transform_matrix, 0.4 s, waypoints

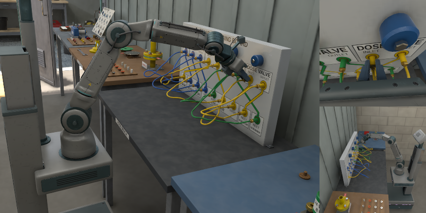R 699 -253 255, 76 -5 -65, -7 -100 -1, 14. Base. Camera -189 -1175 604, 44 82 -37, 89 -46 4
matrix: 0.649 -0.075 0.757 0.699 -0.054 -0.997 -0.053 -0.253 0.759 -0.006 -0.652 0.255; gripper: 0.014
base: 0.000 0.000 0.000

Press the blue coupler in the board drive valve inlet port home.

matrix: 0.655 -0.075 0.752 0.694 -0.058 -0.997 -0.049 -0.253 0.754 -0.011 -0.657 0.259; gripper: 0.025
